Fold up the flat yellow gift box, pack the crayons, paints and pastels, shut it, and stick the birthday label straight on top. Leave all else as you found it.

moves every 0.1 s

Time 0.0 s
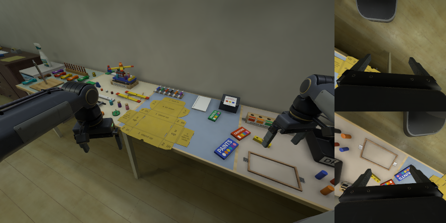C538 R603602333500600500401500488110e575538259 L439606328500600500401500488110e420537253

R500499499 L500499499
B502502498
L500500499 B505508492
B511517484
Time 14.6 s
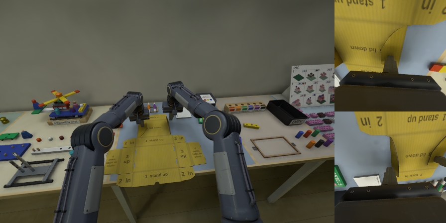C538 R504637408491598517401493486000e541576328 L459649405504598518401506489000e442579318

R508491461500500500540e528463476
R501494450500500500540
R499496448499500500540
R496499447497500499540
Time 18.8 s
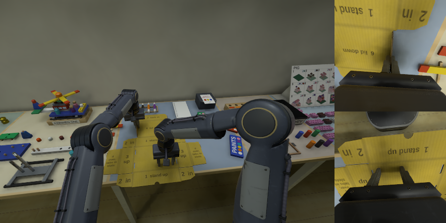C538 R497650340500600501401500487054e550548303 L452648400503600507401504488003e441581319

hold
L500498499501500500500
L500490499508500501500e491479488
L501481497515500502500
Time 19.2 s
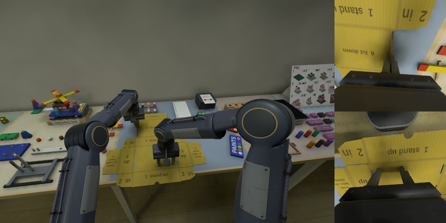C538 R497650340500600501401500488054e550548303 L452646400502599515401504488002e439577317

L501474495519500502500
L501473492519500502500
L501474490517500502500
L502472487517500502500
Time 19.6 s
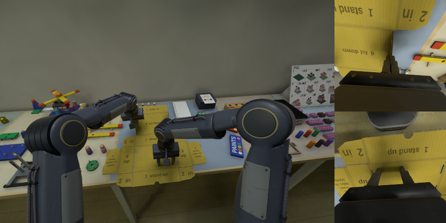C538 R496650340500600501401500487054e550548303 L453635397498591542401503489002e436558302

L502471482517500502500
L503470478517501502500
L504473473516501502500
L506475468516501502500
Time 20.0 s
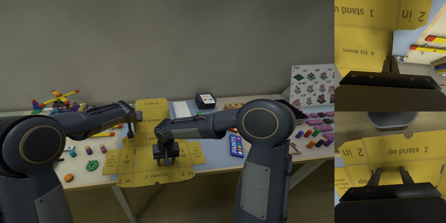C538 R497650340500600501401500487054e551548303 L453625390495576564401503489002e438544285

L507481465514501502500
L507487463511501502500
L507494468506501501500e527489469
L507501474503501501500e531495478
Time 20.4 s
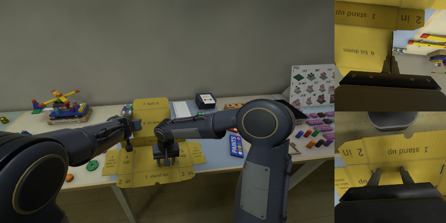C538 R497650340500600501401500486054e550548303 L455618376494561579401503490002e453536267

L506508479501501501500e547503484
L506510477501500501500e569514483
L507512473502500501500
L507515470504501501500
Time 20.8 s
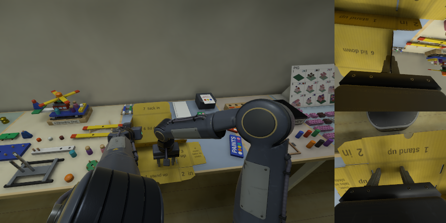C538 R496650341500600500401500486054e550548304 L456620367493556583401503490002e484543259

L505518474506501501500
L504516481508501502500
L504515486508500502500
L503516489506500502500
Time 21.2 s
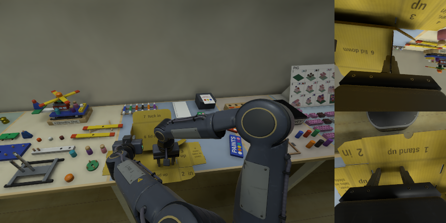C538 R496650341500600501401500486054e550548304 L457624359492544589401502490002e506559256

L503515492504501501500
L502515494502501501500e519526504
L502512498500501501500e510516505
L501506501
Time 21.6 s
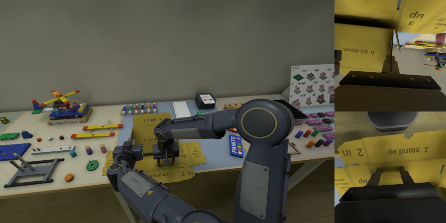C538 R496650341500600501401500486054e550548304 L458627356492539592400502490002e515570256

L501499505
L500491508
L500484513500501501500
L499481517502500501500
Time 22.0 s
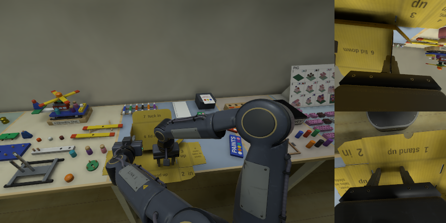C538 R496650341500600501401500487054e550548304 L457622359492540591400502491002e511565256

L499481523504500501500e496498511
L498484526505500501500e500505517
L498491527505501501500e503511522
L498496525505500501500e505515523
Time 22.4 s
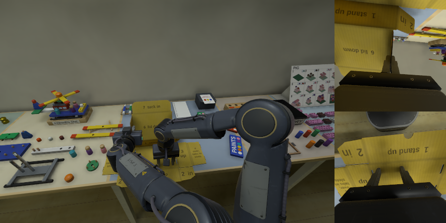C538 R496650341500600501401500487054e550548304 L456616369492534594400502491002e510564261

L499499516e505512515
Le503508508
hold
hold
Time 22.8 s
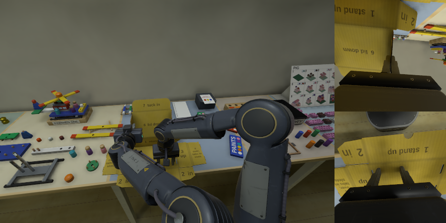C538 R496650341500600500401500487054e550548304 L456616371492533594400502491002e511567264

L500499500500500500500
hold
hold
hold
L499500500501500500528
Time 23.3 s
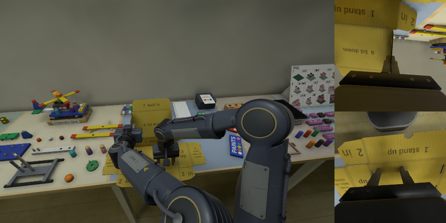C538 R496650340500600500401500487054e550548304 L456616371492533594400501491002e510566264

hold
hold
L500500499500500500500
L500500499
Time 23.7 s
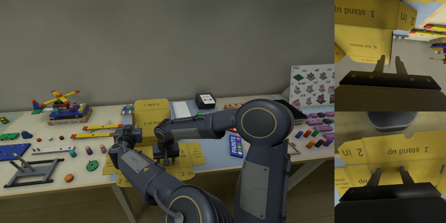C538 R496651340500600500401500487054e550548304 L456616371492533594400501491030e511567264

hold
L500499498
L501494484
L501490470e498488470
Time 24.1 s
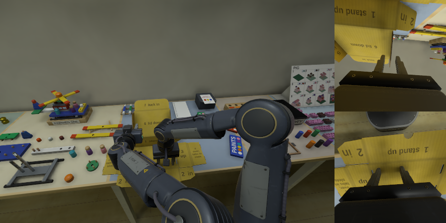C538 R496651340500600500401500487054e550548304 L456615369492533594400501491030e510565261

L491494473495502496500e478470480
R500508499 L479502487489505492470e452453503
R500501500 L471508500486506489500
R500492503 L472510507486506488500
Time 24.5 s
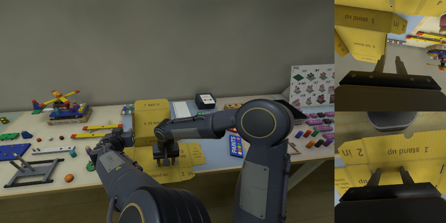C538 R496651340500600500401500487054e550548304 L449615362501545589401511496030e493549259

R501487513 L479510512486506488500e434471523
R501487523 L487510517486506489500e447484526
R502497532 L497512523486506489500e467498533
R502506536 L504513528485505489500e483509540
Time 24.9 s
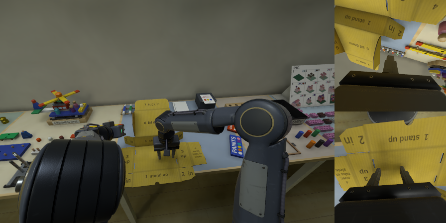C538 R497647349500600500401500487054e550550306 L444620370517560578404527500000e471541271

R502511525 L508515531485506489500e491517544
R500510508 L509515531486506489500
R500509499 L509519528486505489500
R500509497 L508525527487505490500
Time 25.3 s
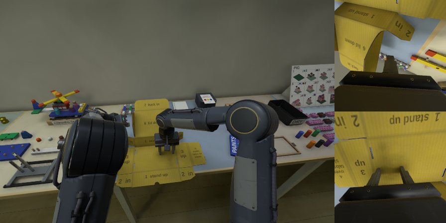C538 R497650356500600500401500487054e549554310 L447627383534571561410543500000e467550289

R500511496 L506537518492503493500
R500514495 L502546507496502497500
L497533489499502503500
L492515474500503508500
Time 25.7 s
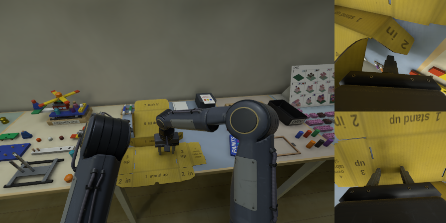C538 R497650356500600501401500487054e549553310 L448643386540575553412547500000e464558301

L491503466500504511500e512488483
L490502466499504511500e513488482
L493502470499504511500e513490483
L496500477499503511500
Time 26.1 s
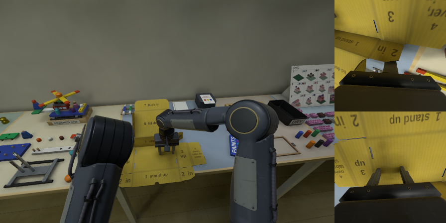C538 R497651356500600501401500487054e548554311 L444644373530580551406533505000e468553294

L498500479498504511500
L499500480498504511500
L510500475498505511500
L523499471498507511500
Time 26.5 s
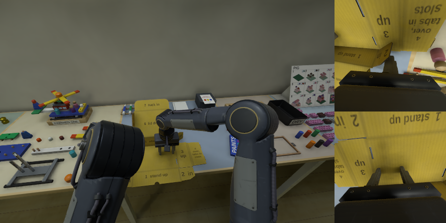C538 R497651356500600501401500487054e548554310 L445644364520586547402517511000e476551286

L529499475498508508500
L530500484499508505500
L532500496499508504500
L535500506498508503500
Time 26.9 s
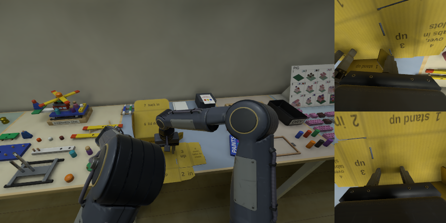C538 R497651356500600501401500487054e548554311 L458644357517588544403507522000e485550277

L530500512498508503500
L520500514498508503500
L511499511499508503500
L504499506499507503500
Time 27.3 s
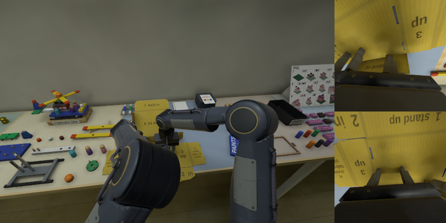C538 R497651356500600501401500487054e548554311 L467644362517590539406503533000e490554278

L501499503499505502500
hold
hold
hold
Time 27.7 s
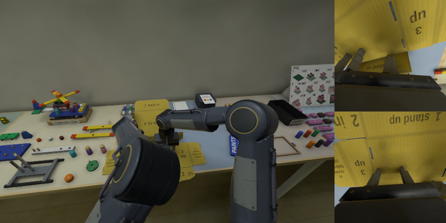C538 R497651356500600501401500487054e548554311 L467644363517591537407502537000e490555280

L500499499500503501500
L499499496499507503500
L494499483498512504500
L488499468496515505500
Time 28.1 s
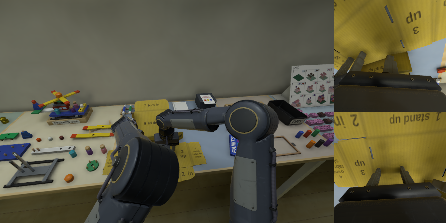C538 R497651356500600501401500487054e548554310 L466644360517592534411499546000e488553279

L488499462496516505500
L492499465496517505500
L497499468495517506500
L501500471495517506500
